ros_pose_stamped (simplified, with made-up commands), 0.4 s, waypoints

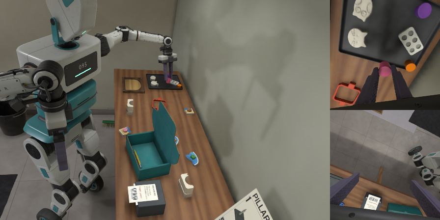R 383 -377 357, 0 0 -100, -77 64 0, 128. L 276 704 84, 25 -12 -96, 45 89 0, 30. Base. Camera 850 -768 955, -29 76 -59, 89 44 13
right_pose: {position: {x: 0.3834, y: -0.3772, z: 0.3571}, orientation: {x: -0.424, y: 0.906, z: -0.001, w: 0.001}}
right_gripper: {position: 0.1280}
left_pose: {position: {x: 0.2759, y: 0.7040, z: 0.0843}, orientation: {x: 0.232, y: 0.963, z: -0.031, w: 0.136}}
left_gripper: {position: 0.0304}
base: {forward: 0.0000, left: 0.0000, turn_left: 0.000}

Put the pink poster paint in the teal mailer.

right_pose: {position: {x: 0.3833, y: -0.3772, z: 0.3571}, orientation: {x: -0.424, y: 0.906, z: -0.001, w: 0.001}}
left_pose: {position: {x: 0.2904, y: 0.6261, z: 0.1206}, orientation: {x: 0.172, y: 0.975, z: -0.023, w: 0.137}}
left_gripper: {position: 0.0267}
